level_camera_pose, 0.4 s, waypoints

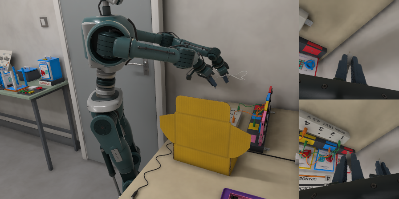R 336 469 1327, 60 79 12, -31 9 95, 11. L 447 497 1468, 45 85 26, -11 -23 97, 10. Base. Camera 676, -2 38 93, 100 6 0
R584617582560579512469509595011 L612624617545585526489477597010 B500500500

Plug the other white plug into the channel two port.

R584617582560579512469509594000 L612624617545586525490476597000 B529504456
